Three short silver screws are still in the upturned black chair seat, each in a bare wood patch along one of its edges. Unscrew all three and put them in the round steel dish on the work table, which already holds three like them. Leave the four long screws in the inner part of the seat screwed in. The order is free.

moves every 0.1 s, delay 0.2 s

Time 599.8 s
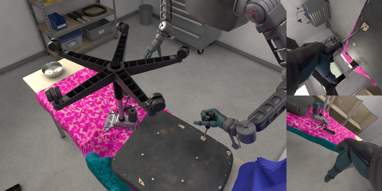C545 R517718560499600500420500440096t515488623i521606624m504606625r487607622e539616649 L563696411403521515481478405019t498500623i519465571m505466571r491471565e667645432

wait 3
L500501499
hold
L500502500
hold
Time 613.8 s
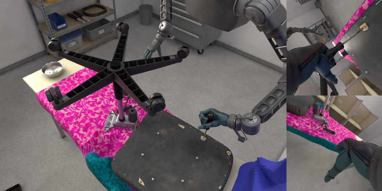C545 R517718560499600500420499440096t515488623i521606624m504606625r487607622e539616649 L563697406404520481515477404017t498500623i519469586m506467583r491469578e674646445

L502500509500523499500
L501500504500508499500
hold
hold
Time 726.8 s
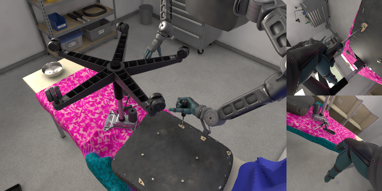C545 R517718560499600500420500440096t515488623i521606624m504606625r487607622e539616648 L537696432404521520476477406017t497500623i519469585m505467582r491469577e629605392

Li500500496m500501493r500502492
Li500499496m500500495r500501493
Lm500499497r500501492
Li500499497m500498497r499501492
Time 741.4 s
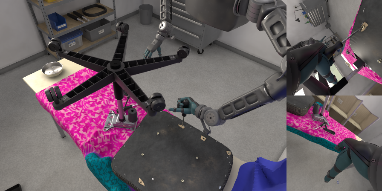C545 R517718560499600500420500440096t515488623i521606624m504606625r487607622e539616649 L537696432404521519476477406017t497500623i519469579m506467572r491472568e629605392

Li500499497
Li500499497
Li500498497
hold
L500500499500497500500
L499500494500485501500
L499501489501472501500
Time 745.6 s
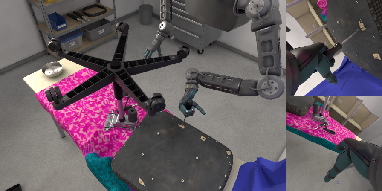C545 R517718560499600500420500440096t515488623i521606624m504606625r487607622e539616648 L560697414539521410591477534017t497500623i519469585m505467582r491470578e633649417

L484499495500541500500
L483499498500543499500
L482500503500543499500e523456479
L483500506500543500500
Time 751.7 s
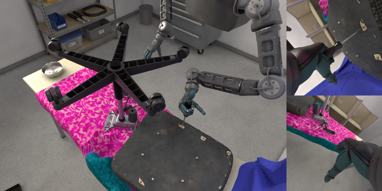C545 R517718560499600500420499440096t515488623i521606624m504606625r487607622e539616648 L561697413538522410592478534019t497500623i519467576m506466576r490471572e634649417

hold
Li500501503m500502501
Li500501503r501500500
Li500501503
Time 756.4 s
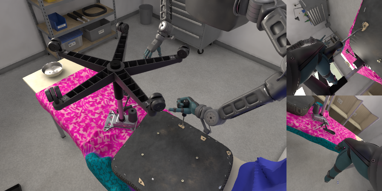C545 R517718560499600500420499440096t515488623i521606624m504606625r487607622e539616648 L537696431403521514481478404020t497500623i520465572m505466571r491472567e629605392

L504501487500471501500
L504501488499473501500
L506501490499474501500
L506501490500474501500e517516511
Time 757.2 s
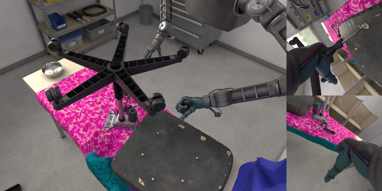C545 R517718560499600500420500440096t515488623i521606624m504606625r487607622e539616648 L541696418425521438558478422020t497500623i520465572m504466571r491471566e651616401

L515502493499462500500
L516502495499462500500
L517502498498462500500
L517502500498462501500e474540518
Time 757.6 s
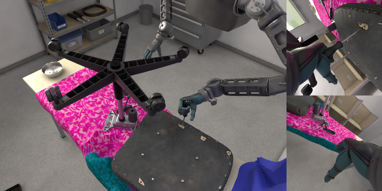C545 R517718560499600500420500440096t515488623i521606624m504606625r487607622e539616648 L548696413466522409589478461020t497500623i520465572m504466571r491471566e649626404

L517502502498462501500e471539521
L516502504498462500500e470538524
L513502505498468500500
L507502504498482500500
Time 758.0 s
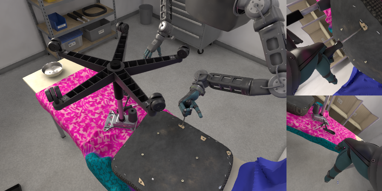C545 R517718560499600500420499440096t515488623i521606624m504606625r487607622e539616648 L557696412518522404597478513020t497500623i520465572m504466571r491472566e640641411

hold
hold
hold
Li500501503m500499506r500499507
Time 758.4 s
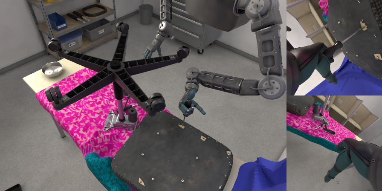C545 R517718560499600500420499440096t515488623i521606624m504606625r487607622e539616648 L560696413538523410591478534020t497500623i520465572m504466571r491472566e634649416

Li500501504m501498508
Li501500505m501498508r500499508
Li501500504m500500505r500499506
Li500501503m500502502r500501503
L499499500499500500500i499502502m500503502r500501503
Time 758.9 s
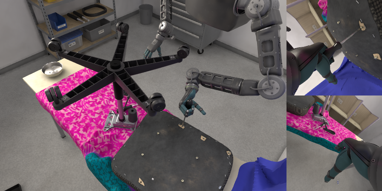C545 R517718560499600500420500440096t515488623i521606624m504606625r487607622e539616648 L561697414539522410591477534020t497500623i520466576m505465578r491471573e634649416

Li499502502
Li500502502r500499501
Li500501503m501500501
Li500501503
Li500501503r500499500
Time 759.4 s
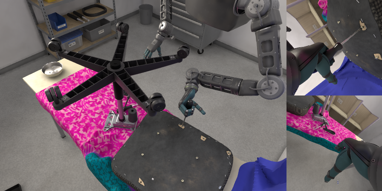C545 R517718560499600500420500440096t515488623i521606624m504606625r487607622e539616649 L560696414539521410591478534017t497500623i520468581m505468582r491471578e633649417

Li500501503m500499500
L499500500500503500500
L493500497500517500500
L487499495500533500500
L485499495500541499500
L483500498500542499500
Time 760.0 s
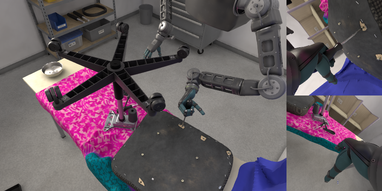C545 R517718561499600500420499440096t515488623i521606624m504606625r487607622e539616649 L558696413529521407594478525017t497500623i520469585m506467582r491470578e635647415

L482500503500542500500
L482499506501543500500e520457483
L484499508501543500500
L485499508500542500500
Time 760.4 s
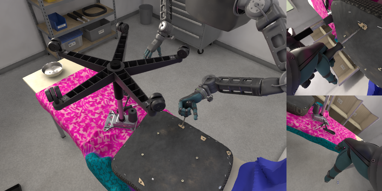C545 R517718560499600500420500440096t515488623i521606624m504606625r487607622e539616649 L550696412479520404594477475017t497500623i520469585m506467582r491470578e647630406

L490501510500536499500
L493501509500530499500e498482492
L493500509500527499500e489484490
L493499508500526499500e483483488
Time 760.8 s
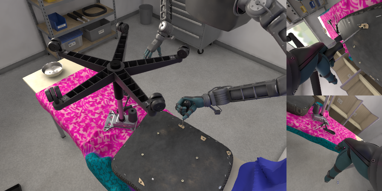C545 R517718560499600500420500440096t515488623i521606624m504606625r487607622e539616648 L541695418424519438559478422017t497500623i520469585m506466582r491470578e652617402

L495500509500526499500e478484488
L495500510500526500500e476487489
L496499513500530500500e469488489
L497499517500536500500e458486488
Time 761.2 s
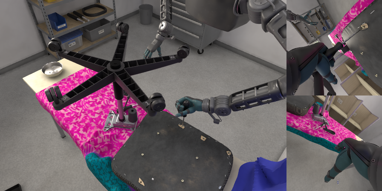C545 R517718560499600500420499440096t515488623i521606624m504606625r487607622e539616649 L538696424406520471524477406017t497500623i520469585m506466582r491470578e646610397

L499500514500531499500e457486490
L500500507500517499500e475491495
Le493498499
hold
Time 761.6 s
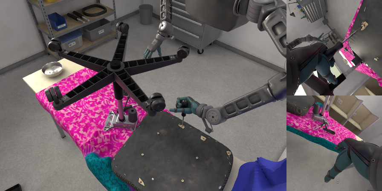C545 R517718560499600500420499440096t515488623i521606624m504606625r487607622e539616649 L537696431403520515480477405017t497500623i520469585m506466582r491470578e631605392

hold
hold
hold
Li499500496m500502492r500502492
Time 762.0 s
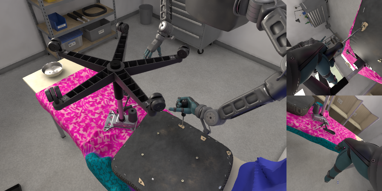C545 R517718560499600500420499440096t515488623i521606624m504606625r487607622e539616648 L537696432404520520476477406017t497500623i520469585m506466582r491470578e629604392

L500500500
Li500500496m500502493r500502492
Li500499496m500499495r500500494
Lr501500494
Li500499497m500498497r501500494
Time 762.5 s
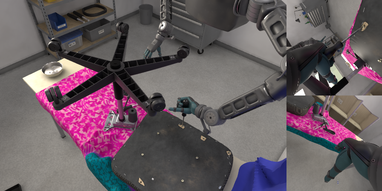C545 R517718560499600500420500440096t515488623i521606624m504606625r487607622e539616648 L537696432404520520476477406016t497500623i519469581m506468575r491472571e629604392

Li500499497m499498497r501499495
L500500500500500500500i500499497
Li500499497
Li500499497
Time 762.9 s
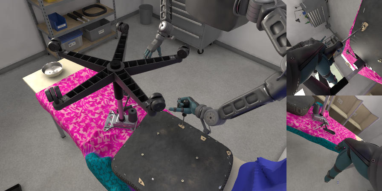C545 R517718560499600500420500440096t515488623i521606624m504606625r487607622e539616648 L537696432404521520476477406018t497500623i519468577m505467572r492472567e629604392

Li500499497
hold
L499500499500497500500
L498500494500485501500
L498500488500472501500
L502501486500468500500
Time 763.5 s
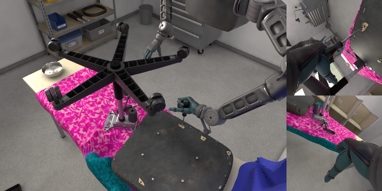C545 R517718560499600500420500440096t515488623i521606624m504606625r487607622e539616649 L537696432404521519476477406019t497500623i519466573m505467571r492472567e629604392

L504501487500471500500
L504501488500473501500
L505501490500474501500
L506501490500474501500e518517512
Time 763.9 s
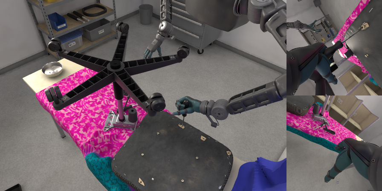C545 R517718560499600500420500440096t515488623i521606624m504606625r487607622e539616648 L537696425405521478517477404019t497500623i519466573m505466572r492471567e643609396

L507501490499472501500e514519512
L509501490499469501500e506520510
L510502490499466501500
L512502490499464501500
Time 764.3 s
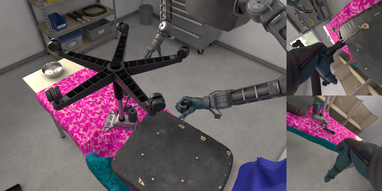C545 R517718560499600500420500440096t515488623i521606624m504606625r487607622e539616648 L540695419420521444552478418019t497500623i519466573m505466572r492471567e651616401

L515502492499463500500
L516502495499462500500
L516502497498462501500
L516502499498462501500e473540517
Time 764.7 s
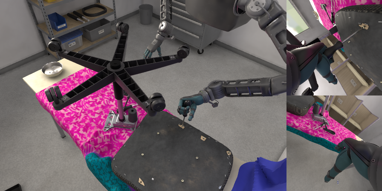C545 R517718560499600500420500440096t515488623i521606624m504606625r487607622e539616648 L546695413457522412585478453019t497500623i519466573m505466572r492471567e649625404

L517502501498462500500e471539520
L516502504498462500500e470539524
L514502506498466500500e473533524
L509501505498479500500
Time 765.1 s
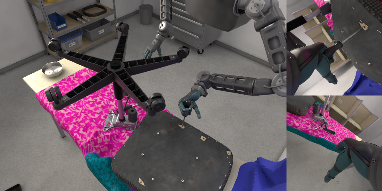C545 R517718560499600500420499440096t515488623i521606624m504606625r487607622e539616648 L555696412509522403597477504019t497500623i519466573m505466572r491471567e640640410

hold
hold
hold
Li500501504m500500506r500500506
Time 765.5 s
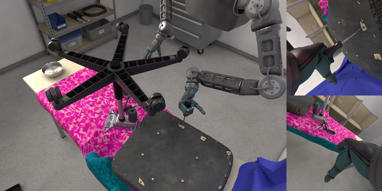C545 R517718560499600500420499440096t515488623i521606624m504606625r487607622e539616648 L560696414539523411591477534019t497500623i519466573m505466572r492471567e634648416

Lm500498508r500499508
Li501500504r500498508
Li500501504m500499506r500498508
Lm500502502r500501504
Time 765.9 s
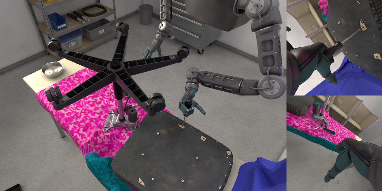C545 R517718560499600500420499440096t515488623i521606624m504606625r487607622e539616648 L561696414539522411591477534018t497500623i519467576m505466576r492471572e634648416

Li500501503m501502502
Li500501503m501502501r500501500
Li500501503r500499499
Li500501503
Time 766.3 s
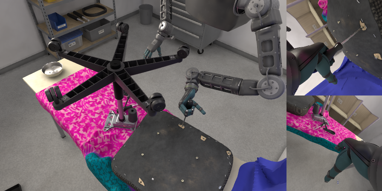C545 R517718560499600500420499440096t515488623i521606624m504606625r487607622e539616648 L560696414539521410591477534018t497500623i519468580m505466581r492471579e633649416

Li500500503
Li500500502
Lm500499500
L499500499500503500500
L493500497499517500500
L487500495499533500500
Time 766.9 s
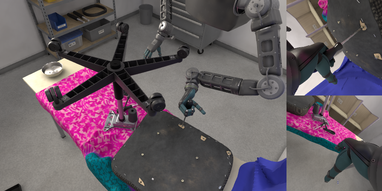C545 R517718560499600500420500440096t515488623i521606624m504606625r487607622e539616648 L560696414539521410591478534017t497500623i519469585m506467582r492470578e633649416

L484500495500541499500
L482500498500542499500
L482500502500542500500
L483500505501543500500
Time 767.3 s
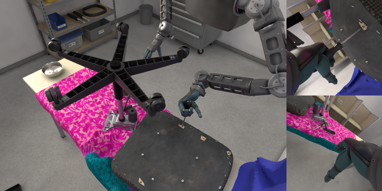C545 R517718560499600500420500440096t515488623i521606624m504606625r487607622e539616648 L554696412501520402597478497017t497500623i519469585m506466582r492470578e641639409

L484499508501543499500
L485499509500542499500e511468490
L489500510500536499500e504475491
L492501509500530499500e497482492
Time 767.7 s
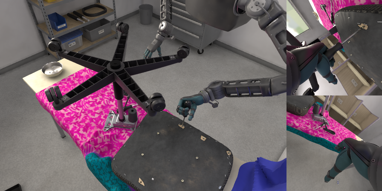C545 R517718560499600500420500440096t515488623i521606624m504606625r487607622e539616648 L544695415444520419578478441017t497500623i519469585m506466582r492470578e651622403

L493501509501527500500e491485491
L494500508500526500500e484484489
L495499509500526499500e479484488
L495499510500526499500e476487489
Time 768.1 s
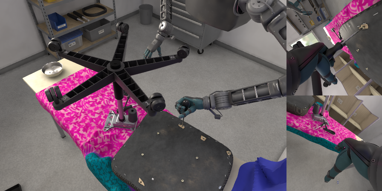C545 R517718560499600500420500440096t515488623i521606624m504606625r487607622e539616648 L539696421414520454542477412017t497500623i519469585m506466582r492470578e650614400

L496500513500530500500e470488489
L497499517500536500500e457486488
L499499514500532499500e457485490
L500500507500517499500e475491495
